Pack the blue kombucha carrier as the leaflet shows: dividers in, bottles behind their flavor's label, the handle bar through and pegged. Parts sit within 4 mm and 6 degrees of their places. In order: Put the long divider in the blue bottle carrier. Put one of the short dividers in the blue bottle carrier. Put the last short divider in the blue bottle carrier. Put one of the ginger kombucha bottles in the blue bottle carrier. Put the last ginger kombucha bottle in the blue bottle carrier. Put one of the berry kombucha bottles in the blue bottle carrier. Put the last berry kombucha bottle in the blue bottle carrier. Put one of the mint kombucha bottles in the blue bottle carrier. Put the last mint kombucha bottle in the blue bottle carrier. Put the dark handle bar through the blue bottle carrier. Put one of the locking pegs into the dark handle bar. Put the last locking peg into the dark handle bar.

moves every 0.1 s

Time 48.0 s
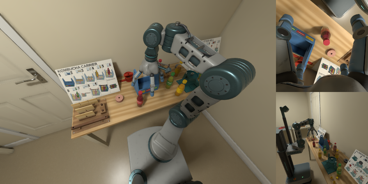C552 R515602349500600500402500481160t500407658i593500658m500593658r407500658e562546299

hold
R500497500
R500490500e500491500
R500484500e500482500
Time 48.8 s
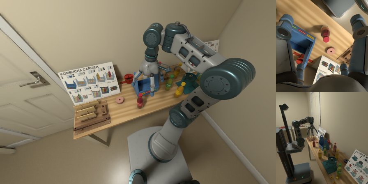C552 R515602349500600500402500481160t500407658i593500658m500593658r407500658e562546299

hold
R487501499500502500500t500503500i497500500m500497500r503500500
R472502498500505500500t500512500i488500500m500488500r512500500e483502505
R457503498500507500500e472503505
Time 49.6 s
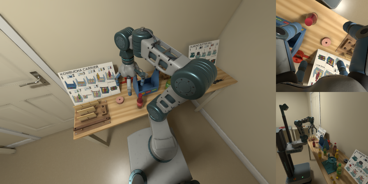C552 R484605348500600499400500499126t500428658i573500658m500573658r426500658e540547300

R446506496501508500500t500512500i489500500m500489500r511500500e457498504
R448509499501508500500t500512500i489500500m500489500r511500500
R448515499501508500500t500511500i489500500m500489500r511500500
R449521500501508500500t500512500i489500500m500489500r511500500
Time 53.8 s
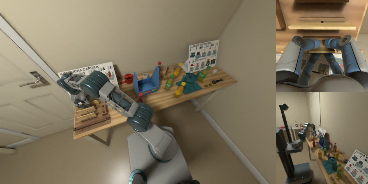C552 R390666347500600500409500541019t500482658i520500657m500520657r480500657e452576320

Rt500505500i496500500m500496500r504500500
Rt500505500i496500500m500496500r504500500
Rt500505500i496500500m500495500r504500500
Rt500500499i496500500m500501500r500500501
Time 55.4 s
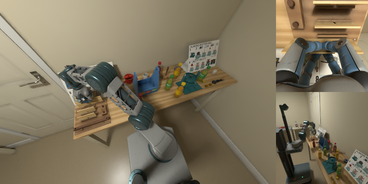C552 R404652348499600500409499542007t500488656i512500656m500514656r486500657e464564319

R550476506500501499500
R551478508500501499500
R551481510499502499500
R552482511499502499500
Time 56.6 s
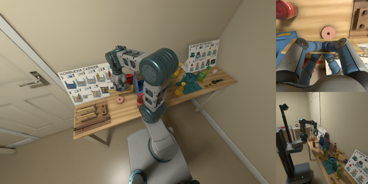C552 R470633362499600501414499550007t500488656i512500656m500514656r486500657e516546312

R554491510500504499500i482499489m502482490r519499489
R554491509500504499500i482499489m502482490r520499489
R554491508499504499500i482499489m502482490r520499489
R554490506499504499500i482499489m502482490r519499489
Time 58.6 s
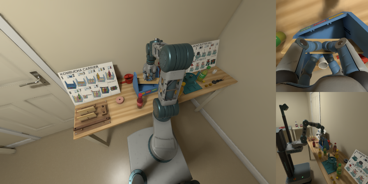C552 R521640395500600499430501571007t500489656i512500656m500514656r486500656e534548328

R485519523t501513493i482498489m503482490r519498489
R491511515t501513493i482498489m503482490r519498489
Rt501513493i482498488m503482490r519498489
R498500501t501513493i482498488m504482490r519498489
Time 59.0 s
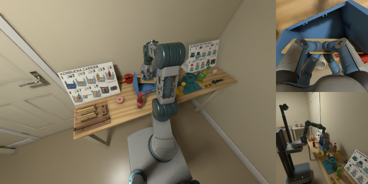C552 R518645401500600499430500571007t500489656i512500656m500514656r486500656e530551336

Rt501513493i482498489m504483490r519498489
Rt501513493i482498489m504483490r519498489
R500500500501499500500t501513493i482498489m504483490r519498489
R501502499502496500500t501513493i482498489m504483490r519498489
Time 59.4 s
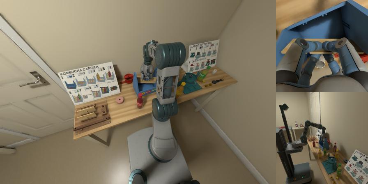C552 R517645400500600501429499570007t500489656i512500656m500514656r486500656e530550335

R501504497502493500500t501513493i482498489m504483490r519498489
R500503498501490500500t501513493i482498489m504483490r519498489
R500502499500488500500t501513493i482498489m504483490r519498489
R500501500500487500500t501513493i482498489m504483491r518498490
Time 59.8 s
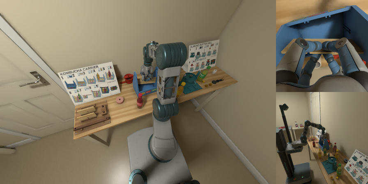C552 R517646400500600502419499559007t500489656i512500656m500514656r486500656e531550335

R501501500500487500500t501513493i482498489m504483491r518498490
R500501500500488500500t501513493i482498489m504483491r518498490
R500501501500489500500t501513493i481498489m504483491r518498490
R500500500500491500500t501513493i481498489m504483491r518498490
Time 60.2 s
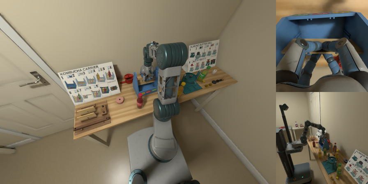C552 R517647400499600502410499544007t500489656i512500656m500514656r486500657e532550335

R500500500500493500500t501513493i481498489m504483491r518498490
Rt501513493i481498489m504483491r518498490
Rt501513493i481498489m504483491r518498490
Rt501513493i482498489m504483491r518498490
Rt501513493i482498489m504483491r518498490
Rt501513493i481498489m505483491r518498490
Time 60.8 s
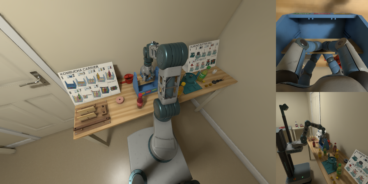C552 R517647400499600502408499540007t500489656i512500656m500514657r486500657e532550335

R501502500t501513493i481498489m505483491r518498490
R501505500t501513493i482498489m505483491r518498490
R501508500t501513493i482498489m505483491r518498490
R500509500t501513493i481498489m505483491r518498490
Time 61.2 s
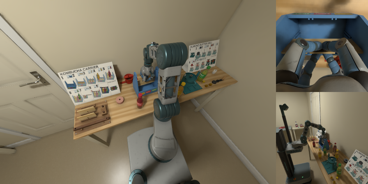C552 R518648400499600502408499540007t500489656i512500656m500514657r486500657e532551336

R500512500t501513493i481498489m505483491r518498490
R500518500t501513493i481498489m505483491r518498490
R500523500t501513493i482498489m505483490r518498490
R500526499t501513493i482498489m505483490r518498490
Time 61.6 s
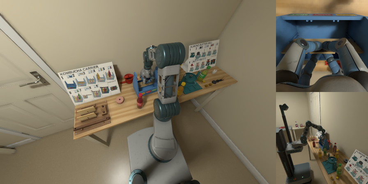C552 R518656400499600501408499540007t500489656i512500657m500514657r486500657e531552339

R500525500t501513493i482498489m505483490r518498490
R500523500t501513493i482498489m505483491r518497490
R500516499t501513493i482498489m505483491r518497490
R500507499t501513493i482497489m505483491r518497490
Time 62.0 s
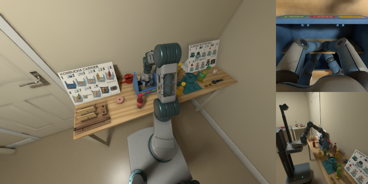C552 R518665400499600501408499540007t500489656i512500657m500514657r486500657e530555344

Rt501513493i482497489m505483490r518497490
Rt501513492i482497488m505483490r518497490
Rt501513492i482497488m505483490r517497490
Rt501510495i486498492m503487493r513498493
Rt500503499i495499498m501496498r505499498
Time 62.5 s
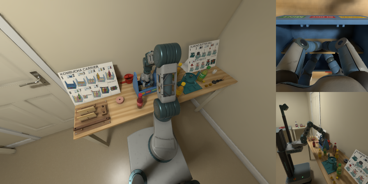C552 R518666400499600502408499540007t500489656i512500656m500514657r486500657e530555344

Rt500499500i501500500m500501500r499500500
Rt500497500i503500500m500503500r497500500
Rt500495500i505500500m500505500r495500500
Rt500489500i512500500m500510500r490500500
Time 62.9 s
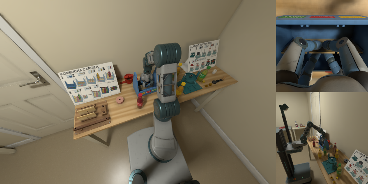C552 R518666400499600502408499540014t500485657i515500657m500518657r482500657e530555344

Rt500489500i512500500m500510500r490500500
Rt500493500i507500500m500505500r495500500
R500498500t500498500r499500500
R500488500t500500501
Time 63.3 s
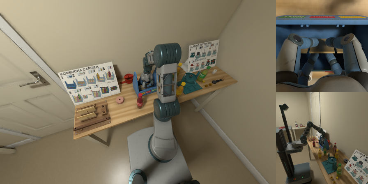C552 R518665400499600502408499540031t500475657i525500657m500526657r474500657e530555344

R500475500t500499501i501500500m500501500r499500500
R501462499t500503498i493500497m500493497r507500497
R501453497t500501500i499500500m500498500r502500500
R501448494499499500500t500505498i493500497m500493497r508500497
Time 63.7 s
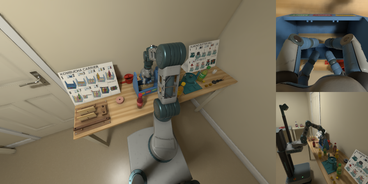C552 R518651399499600502408498540026t500477656i522500656m500522656r478500656e532551336

R500447490499498500500t500510496i486500494m500486494r515500493
R499448485499496500500t500515493i479500489m500479489r522500488
R497449480499495500500t500498501i502500501m500502501r498500501
R494455473499493500500t500491505i512500506m500512506r487500507
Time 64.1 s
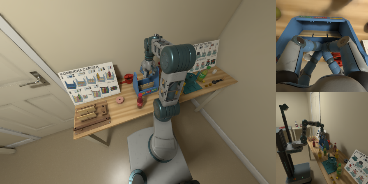C552 R517628393499600502406498535006t500486652i511500651m500512651r490500651e534547324

R489462468499491500500
R483472464499488500500i508500504r492500504
R477481462499486499500
R469491461499483499500
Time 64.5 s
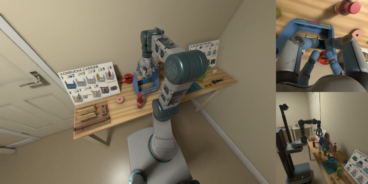C552 R511616379499600502402499520027t500477658i523500657m500523657r477500657e536546310

R463499461499482500500
R459506464499481500500
R457511467499481500500
R454514470499482500500
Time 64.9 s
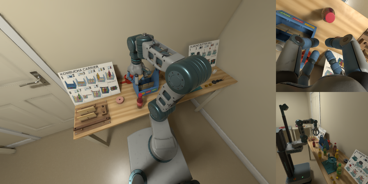C552 R494617364499600502400499493027t500477658i523500657m500523657r477500658e536546303

R454516472499482500500
R453518475499482500500
R453519477499482500500
R453520478500482500500
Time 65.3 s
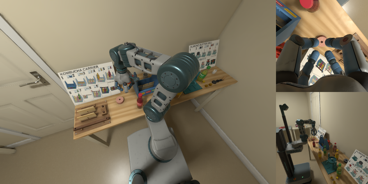C552 R474625353500600500406500467027t500477658i523500657m500523657r477500658e528546306

R453521480500483501500
R452521481500483501500
R452521482500483501500
R452521482500483500500
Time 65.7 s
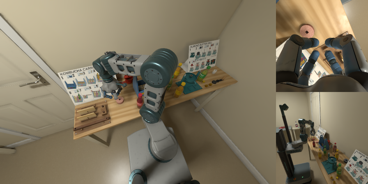C552 R454634344500600500417500444027t500477658i523500657m500523657r477500658e514546311

R453521482500483500500
R452522483500483501500
R452522483500483501500
R453522482500483501500
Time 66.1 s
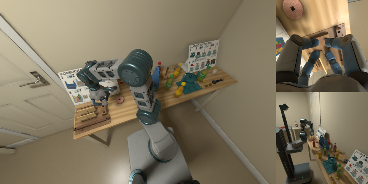C552 R434643337501600500434500425027t500477658i523500657m500523657r477500658e495549313

R453522481500484501500
R454521481500485501500
R457520481500486501500
R465516483500489501500
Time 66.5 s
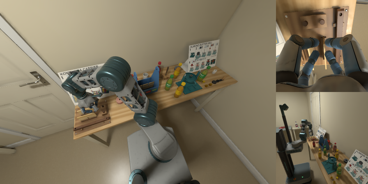C552 R415652328501600499452500412027t500477658i523500657m500523657r477500658e477555312

R475511486501493501500
R487505493
R495501498500499501500
hold
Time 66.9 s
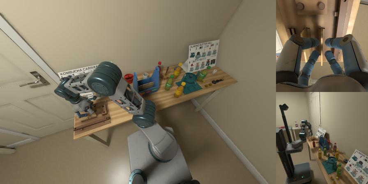C552 R408655324500600500458500409027t500477658i523500657m500523657r477500658e471558310

hold
R501500500
R501503500
R500509500
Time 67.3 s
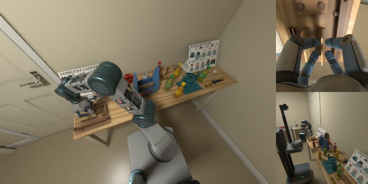C552 R408656324500600500458500409027t500477658i523500657m500523657r477500658e471558310

R500514500
R500515500
R501514500
R501514500
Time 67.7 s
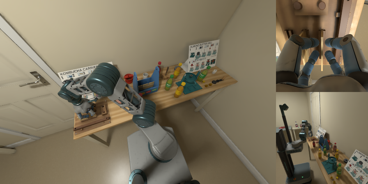C552 R408662324500600500458500409027t500477658i523500657m500523657r477500658e468560311

R500510500
hold
hold
hold
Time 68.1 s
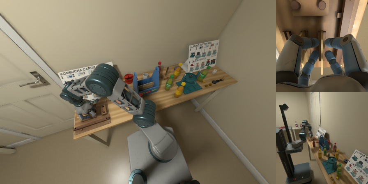C552 R408664324500600500458500409027t500477658i523500657m500523657r477500658e467561311

Rt500505500i495500500m500496500r505500500
hold
Rt500505500i495500500m500496500r505500500
Rt500505500i495500500m500496500r505500500
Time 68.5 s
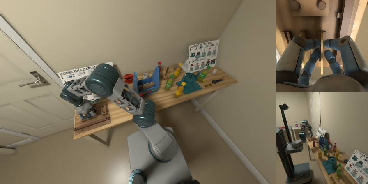C552 R408664324500600500458500409019t500482658i519500657m500520657r482500658e468561311

Rt500505500i495500500m500496500r505500500
Rt500505500i495500500m500496500r505500500
Ri499500500m500496500r505500500
Rt500500499m500495500r501500499
Rt500505497i492500496m500494497r507500496
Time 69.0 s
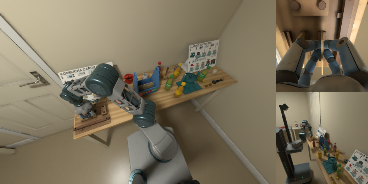C552 R408664324500600500458500409011t500486658i516500658m500516658r486500658e468561311

Rt500510495i485500492m500488493r513500492
Rt500513493i480500489m500483489r519500489
Rt500512494
R500494500m500485491r517500491
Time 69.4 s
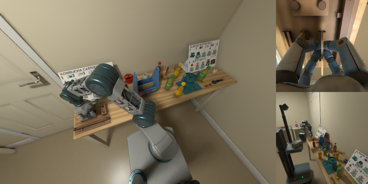C552 R408664324500600500458500409007t500488657i514500657m500514656r488500657e468561311

R500482500
R503471500500504500500
R507464501500510500500
R515462502500515500500
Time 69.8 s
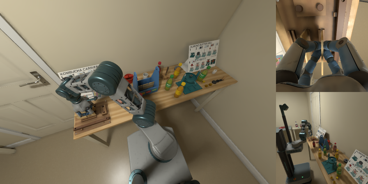C552 R409654324500600500452500412007t500488657i514500657m500514656r488500657e473557310

R526462503500517500500
R536465504500518500500
R543469506500517499500
R548472507500516499500
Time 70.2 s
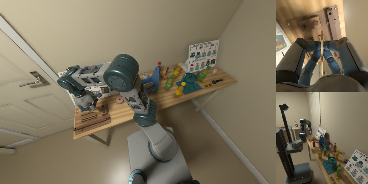C552 R423639326499600501432500427007t500488657i514500657m500514656r488500657e489549309

R550475507499516499500
R552477507499515499500
R552479508499514499500
R552481510500513499500
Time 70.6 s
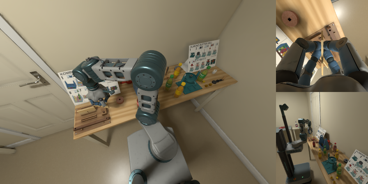C552 R444629329499600500417499444007t500488657i514500657m500514656r488500657e511546307

R553482511500513499500
R553482512499513499500
R553483512499512499500
R552484514500512499500
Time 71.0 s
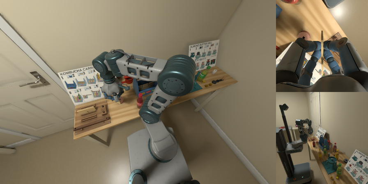C552 R466621334499600500408499460007t500488657i514500657m500514656r488500657e531547302

R552485516500512499500
R552486518499513499500
R552488519499513499500
R551490522500513499500
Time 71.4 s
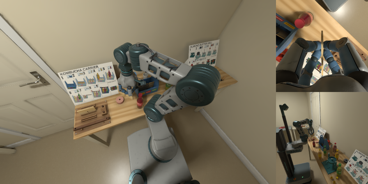C552 R488615341499600500403499478007t500488657i514500657m500514656r488500657e544550295

R550493525500513499500
R549496528500514499500
R547500532500514499500
R543505535500514499500
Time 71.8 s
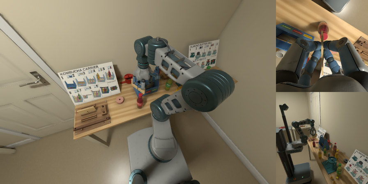C552 R508613353499600500400499497007t500488657i514500657m500514656r488500657e547550292

R538512539500515499500
R530519542501515499500
R521526544501514500500
R511532543501513500500
